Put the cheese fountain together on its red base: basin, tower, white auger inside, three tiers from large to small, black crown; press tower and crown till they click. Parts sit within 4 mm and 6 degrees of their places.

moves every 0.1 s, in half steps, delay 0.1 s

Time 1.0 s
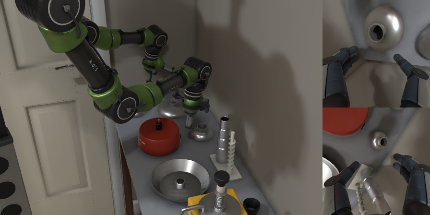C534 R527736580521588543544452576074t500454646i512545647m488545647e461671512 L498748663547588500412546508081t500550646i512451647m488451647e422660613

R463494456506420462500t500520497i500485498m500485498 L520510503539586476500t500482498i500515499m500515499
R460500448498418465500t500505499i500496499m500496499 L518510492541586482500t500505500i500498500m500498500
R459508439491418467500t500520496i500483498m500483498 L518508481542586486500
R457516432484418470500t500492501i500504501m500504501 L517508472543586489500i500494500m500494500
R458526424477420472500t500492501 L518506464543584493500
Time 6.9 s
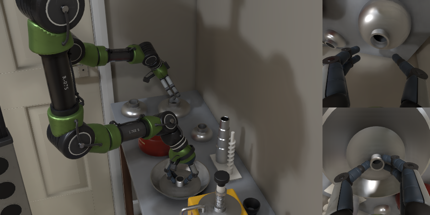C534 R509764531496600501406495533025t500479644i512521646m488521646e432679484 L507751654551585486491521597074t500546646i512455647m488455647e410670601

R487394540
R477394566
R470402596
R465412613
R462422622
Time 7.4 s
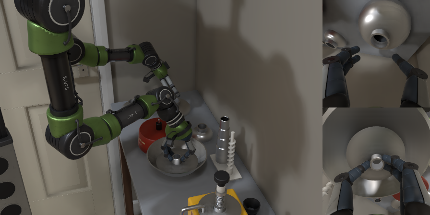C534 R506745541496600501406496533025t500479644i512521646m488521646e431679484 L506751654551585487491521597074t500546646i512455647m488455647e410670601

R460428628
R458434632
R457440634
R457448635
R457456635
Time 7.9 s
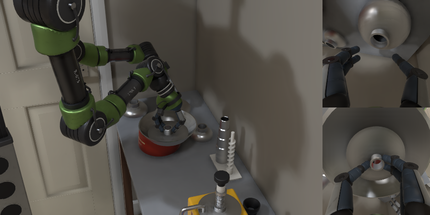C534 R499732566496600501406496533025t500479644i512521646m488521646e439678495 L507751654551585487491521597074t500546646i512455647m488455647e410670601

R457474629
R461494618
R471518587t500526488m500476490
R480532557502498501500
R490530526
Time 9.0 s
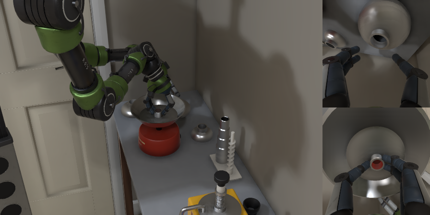C534 R491734592495600502406495533025t500479644i512521646m488521646e445673516 L506751654551585486491521597074t500546646i512455647m488455647e410671601

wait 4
R500498496
hold
hold
R501502498502500501500
R501512498503500503500
R501530496
R500548496
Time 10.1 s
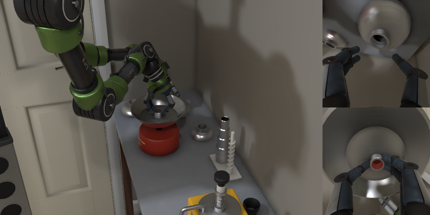C534 R491734592495600502406494533025t500479644i512521646m488521646e445673516 L506751654551585486491521597074t500546646i512455647m488455647e410670601

R499558497
R499558497
R498552499
R499546497
R499532497
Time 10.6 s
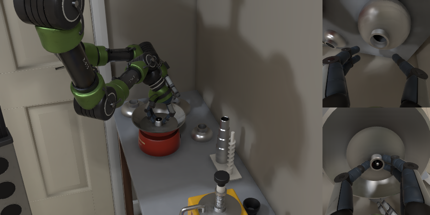C534 R491745591494600503406493533025t500479644i512521646m488521646e446673517 L506751654551585486491521597074t500546646i512455647m488455647e410670601

R499516497
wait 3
Rt500513495i500488496m500487496
R499498497t500499500i500499500m500499500
R499496497t500499500i500501500m500501500
R499492497t500498500i500503500m500503500
R499474497t500497500i500504500m500504500
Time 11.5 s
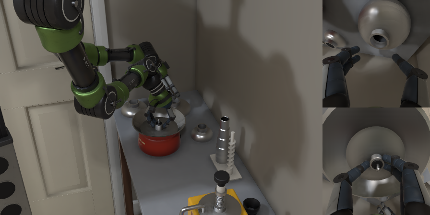C534 R491749591494600503406493533029t500477644i512523647m488523647e446672517 L506751654551585486491521597074t500546646i512455647m488455647e410670601

R499452497t500492500i500509500m500509500
R501426496500502500500t500485501i500514500m500514500
R509410493500504500500t500487501
R532402482500510500500
R559406469500514500500
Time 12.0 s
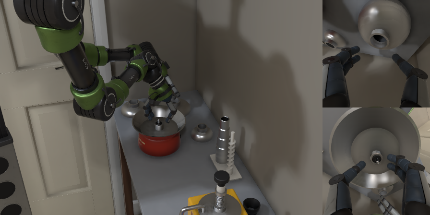C534 R491740591494600503406493534053t500464645i512534647m488535647e445673516 L506751654551585486491521597074t500546646i512455647m488455647e410670601

R586416456499518502500m500501500
R604426446499520502500
R615436441499522502500
R621444437498522499500
R623452436498522499500
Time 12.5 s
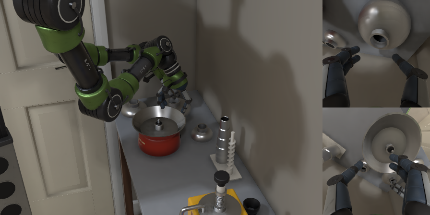C534 R507724584493600504410492544059t500461645i512538646m488538647e451672515 L506751654551585486491521597074t500546646i512455647m488455647e410670601

R626456435498520499500
R626460435500520500500
R626466435500520500500
R625474436500520500500
R619484441501520498500
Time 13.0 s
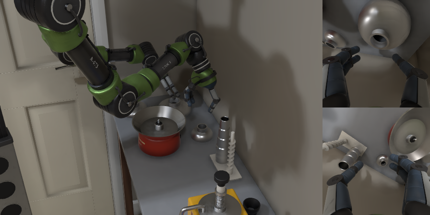C534 R531716572493600504417492556059t500461645i512538646m488538647e462669516 L506751654551585486491521597074t500546646i512455647m488455647e410671601

R597502449499518497500
R568516462499514497500
R538518478
R517512489
R504504495
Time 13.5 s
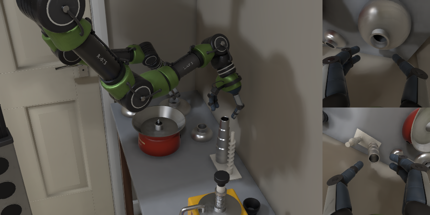C534 R549716563494600505424493565059t500461645i512538646m488538647e472664517 L507751654551585486491521597074t500546646i512455647m488455647e410671601

R499500497500500500500
hold
hold
hold
R498516499t500505500i500495500m500495500
R498534499
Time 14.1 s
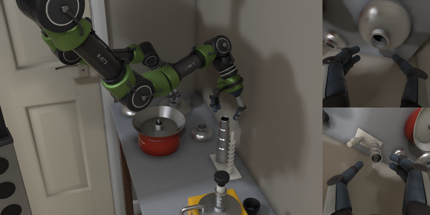C534 R550717563494600504424493565059t500461645i512538646m488538647e472664517 L507751654551585486491521597074t500546646i512455647m488455647e410671601

R496552499t500505500i500495500m500495500
R496560499t500505500i500495500m500495500
R496560499t500505500i500495500m500495500
R498554499t500505500i500495500m500495500
R498536499t500505500i500495500m500495500
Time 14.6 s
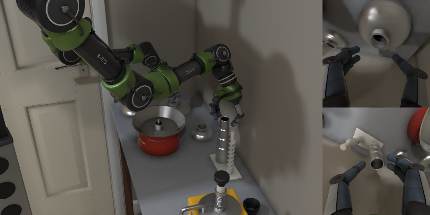C534 R550726563494600504424493565046t500468646i512531647m488531647e472664517 L507751654551585486491521597074t500546646i512455647m488455647e410671601

R498520499503500499500t500505500i500495500m500494500
Rt500505500i500495500m500494500
Rt500505500i500495500m500494500
Rt500505500i500495500m500494500
Rt500505500i500495500m500494500
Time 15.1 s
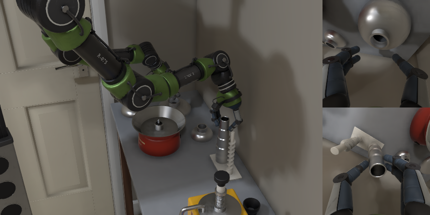C534 R550730563494600505424492565030t500476646i512523647m488523647e472664517 L507751654551585486491521597074t500546646i512455647m488455647e410671601

R499498497t500501500i500495500m500494500
Rt500507498i500495499m500494498
Rt500523490i500484494m500483493
Rt500536480i500474488m500473487
Rt500539476i500470485m500469484
Ri500469485m500468484
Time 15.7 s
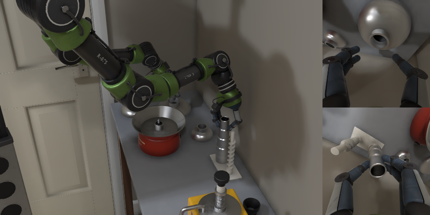C534 R550731563494600505424492565023t500480645i512520646m488519647e472664517 L507751654551585486491521597074t500546646i512455647m488455647e410671601

Rt500536479
hold
hold
R498496499
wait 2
R496474499
R496450499
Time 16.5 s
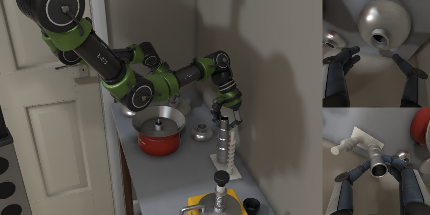C534 R550730563494600505424492565022t500481644i512521646m488519647e472664517 L507751654551585486491521597074t500546646i512455647m488455647e410671601

R496414499500498500500
R496386500500494500500
R482372508500484500500
R461372517500474500500
R430390531500466500500
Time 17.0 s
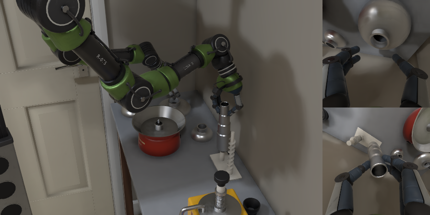C534 R548711564494600505420492560022t500481644i512521646m488519647e471665517 L507751654551585486491521597074t500546646i512455647m488455647e410671601

R404410543497462501500
R383436554497458501500
R372454560499458502500t500535480i500468484
R365470562500458500500
R364482564500458500500
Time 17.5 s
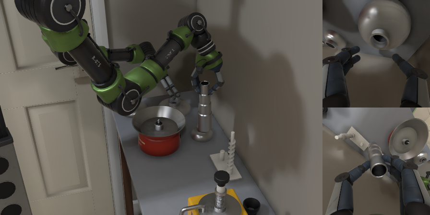C534 R530698573494600503408493539022t500481644i512520646m488519647e463668517 L506751654551585486491521597074t500546646i512455647m488455647e410671601

R362490563500458500500
R364494564499458502500
R365498562499458502500
R373502558501460503500
R393510549501466503500
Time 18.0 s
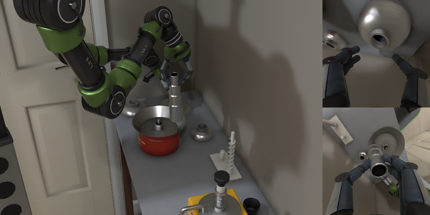C534 R501697587493600500401493510022t500481644i512520646m488519647e450672517 L506751654551585486491521597074t500546646i512455647m488455647e410671601

R419514538502474501500
R449512521500484500500
hold
hold
hold
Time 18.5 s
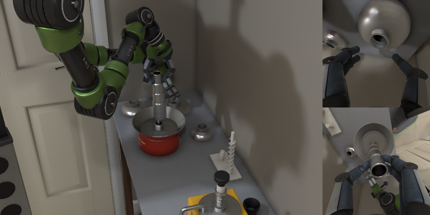C534 R491699592493600499400493498022t500481644i512520646m488519647e446673517 L506751654551585486491521597074t500546646i512455647m488455647e410670601

hold
R499498497
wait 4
R501500498
Rt500534481i500467483m500467483
hold
R499498497
hold
hold
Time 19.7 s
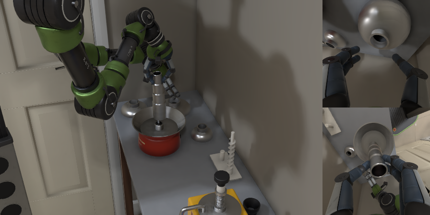C534 R491699592493600499400493498022t500481644i512520646m488519646e446673517 L506751654551585486491521597074t500546646i512455647m488455647e410670601

R499504497500500504500
R501510498502500507500
R501524498
R501534498502500505500
R500544496
R500548496
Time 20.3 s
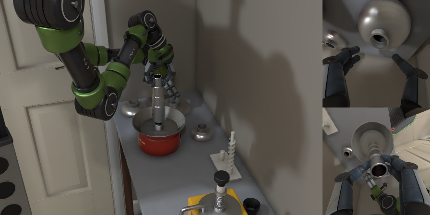C534 R491703592490599500401490498022t500481644i512520646m488519646e446673516 L506751654551585486491521597074t500546646i512455647m488455647e410670601

R499548497
R499546497
R499538497
R499532497
R499526497
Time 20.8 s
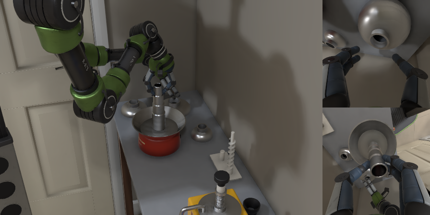C534 R491712592489599500401489498022t500481644i512520646m488519646e446674514 L506751654551585486491521597074t500546646i512455647m488455647e410670601

R499522497
R497530497
R498534495
R500534496t500536478i500469486m500469485
hold
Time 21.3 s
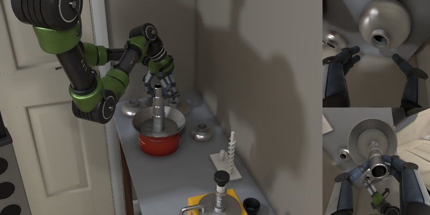C534 R491713592489599501401489498022t500481644i512520646m488519646e446674514 L506751653551585487491521597074t500546646i512455647m488455647e411670601

hold
hold
R497516497
R495500496
R497494497
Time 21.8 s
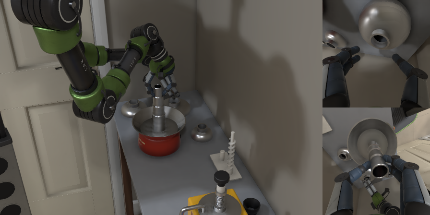C534 R491713592488599501401488498022t500482643i512521646m488520646e446673514 L506751653551585487491521597074t500546646i512455647m488455647e411670601

R497490497
R495488496
R495490496
hold
hold
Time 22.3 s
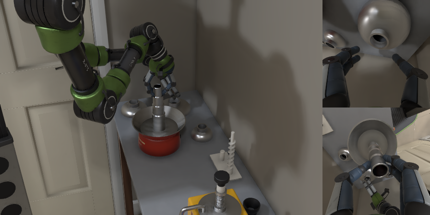C534 R491713592489599500401489498022t500482643i512522646m488521646e445674514 L507751654551585486491521597074t500546646i512455647m488455647e410671601

hold
hold
R501500498t500527486i500475490m500475490
R501504498t500510497i500491498m500491498
R499504497t500499500i500501500m500501500
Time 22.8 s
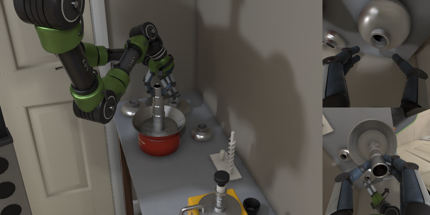C534 R491713592489599500401489498022t500482643i512522646m488521646e445674514 L507751654551585486491521597074t500546646i512455647m488455647e410671601

R499496497t500498500i500502500m500502500
R497478497t500498500i500503500m500503500
R499454497t500497500i500504500m500503500
R499428497501500498500t500486501i500512500m500512500
R505412493501500496500t500484501
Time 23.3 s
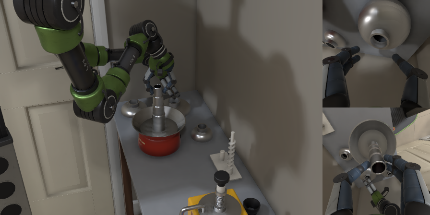C534 R491709592489599500401489498031t500477644i512526647m488525647e446674514 L506751654551585486491521597074t500546646i512455647m488455647e410670601

R522420476505502493500t500488501i500508500
R546438458508504490500t500495501
R574466434510506485500
R595490419513508482500
R608512409514508480500
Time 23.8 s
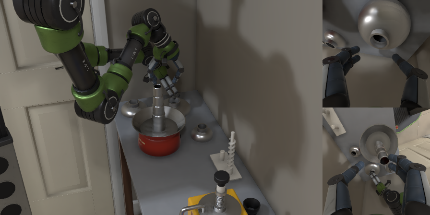C534 R499697586495600505400495500054t500463645i512535647m488535647e447674513 L506751654551585486491521597074t500546646i512455647m488455647e410670601

R614524404515508478500
R614532404515508478500
R611538405516508476500
R611540405516508476500
R611542405516510476500
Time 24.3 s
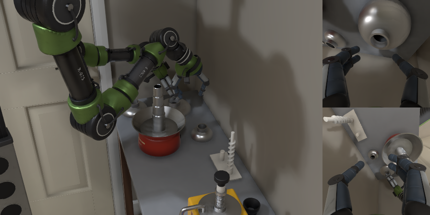C534 R521702569509598515400508505054t500463645i512535647m488535647e445677500 L507751654551585486491521597074t500546646i512455647m488455647e410670601

R611544405516510476500
R610548407516510476500
R605550410515508478500
R601550415515508478500
R580548430512506481500
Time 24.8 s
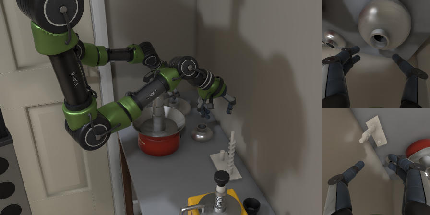C534 R543711552524594524403522512054t500463645i512535647m488535647e443678492 L507751654551585486491521597074t500546646i512455647m488455647e410670601

R561542446510506485500
R536530469
R517516483
hold
hold
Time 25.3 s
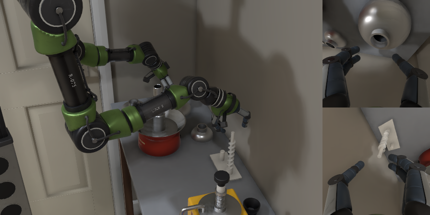C534 R553718543532590528406528517054t500464645i512535647m488535647e442678490 L507751654551585486491521597074t500546646i512455647m488455647e410670601

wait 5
R497498501
hold
hold
hold
hold
R500518500t500505500i500495500m500495500
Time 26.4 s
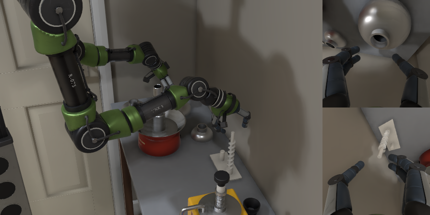C534 R553718544532590528406529517054t500464645i512535647m488535647e442679490 L507751654551585486491521597074t500546646i512455647m488455647e410670601

R500536500499500497500
R500552500t500501500i500499500m500499500
R498554499t500505499i500496499m500496499
R498540499t500501500i500499500m500499500
R496522499500500500500t500508499i500494499m500494499
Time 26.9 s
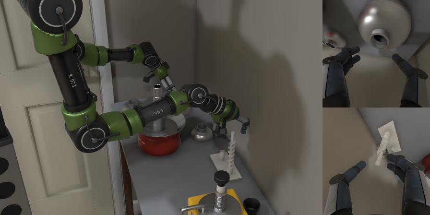C534 R554725544533590527406530517046t500468645i512531646m488531646e442679490 L507751654551585486491521597074t500546646i512455647m488455647e410670601

Rt500513497i500490498m500490498
Rt500499500i500500501m500500501
Rt500495501i500503501m500503501
hold
hold
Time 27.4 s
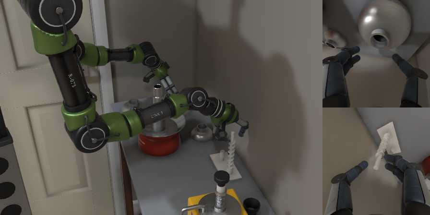C534 R553727544533590528406529517041t500470645i512529647m488529647e442679490 L507751654551585486491521597074t500546646i512455647m488455647e410670601

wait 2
Rt500507502m500495502
Rt500510500m500488497
Rt500510500m500488497
Rt500512498m500488497
Rt500512498m500488496
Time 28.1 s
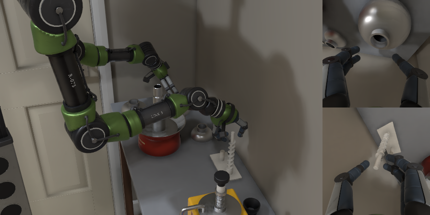C534 R553727544533590528406529517031t500477646i512530647m488521645e442679490 L507751654551585486491521597074t500546646i512455647m488455647e410670601

Rt500511498m500489496
Rt500511498m500489495
Rt500511498m500489495
Rt500511497m500489495
Rt500511497
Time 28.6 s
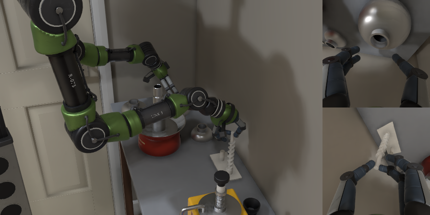C534 R553727544533590528406529517013t500490645i512530647m488511642e442679490 L507751654551585486491521597074t500546646i512455647m488455647e410670601

hold
Rt500510496m500488494
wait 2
R498478499
R497454501
R489422506
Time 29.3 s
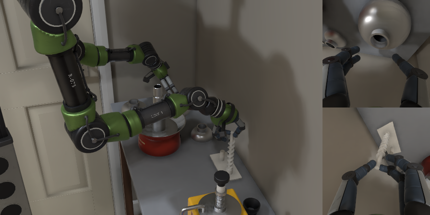C534 R553727544533590527406529517012t500492645i512530647m488512643e442679490 L507751654551585486491521597074t500546646i512455647m488455647e410670601

R476400517
R454386530
R436382544500498500500
R421384555
R413388561
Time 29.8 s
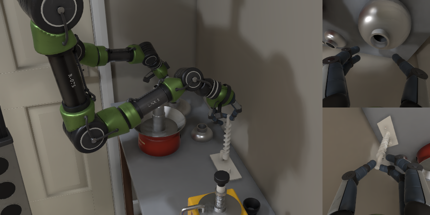C534 R548709547533590528406530517012t500492645i512530647m488512643e441679490 L507751654551585486491521597074t500546646i512455647m488455647e410670601

R409390564
R406394567501498503500
R403396568
R403398568501496503500
R401400569
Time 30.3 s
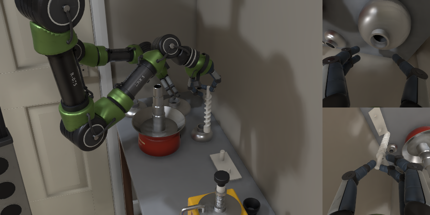C534 R531688560533590528406529516012t500492645i512530647m488512643e440679492 L507751654551585486491521597074t500546646i512455647m488455647e410670601

R400402571
R398404570500498500500
R397406572
R395408573500498500500
R394414575
